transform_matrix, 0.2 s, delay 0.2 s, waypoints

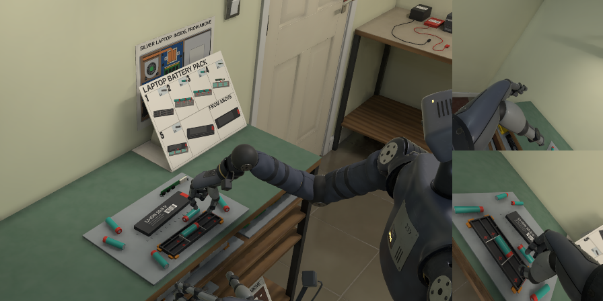R 572 -319 69, 0 -1 -100, 96 -27 1, 15, tips 15 26 124, 15 67 126, 7 44 75, -10 40 66, -21 39 59. L 550 204 315, 59 -79 -17, -80 -55 -23, 96, tips 15 12 123, 21 -106 124, 4 -106 125, -13 -107 122, -28 -104 102. Camera 554 959 1113, -2 -83 -55, -100 -1 7
right matrix: 0.270 0.963 0.003 0.572 0.963 -0.269 -0.011 -0.319 -0.010 0.006 -1.000 0.069; gripper: 0.015; thumb: 0.015 0.026 0.124; index: 0.015 0.067 0.126; middle: 0.007 0.044 0.075; ring: -0.010 0.040 0.066; little: -0.021 0.039 0.059
left matrix: -0.085 -0.802 0.592 0.550 -0.267 -0.554 -0.789 0.204 0.960 -0.225 -0.167 0.315; gripper: 0.096; thumb: 0.015 0.012 0.123; index: 0.021 -0.106 0.124; middle: 0.004 -0.106 0.125; ring: -0.013 -0.107 0.122; little: -0.028 -0.104 0.102

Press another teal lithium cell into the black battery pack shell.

right matrix: 0.059 0.998 -0.013 0.555 0.975 -0.060 -0.213 -0.343 -0.213 0.000 -0.977 0.071
left matrix: -0.086 -0.803 0.589 0.550 -0.267 -0.551 -0.790 0.204 0.960 -0.225 -0.167 0.315
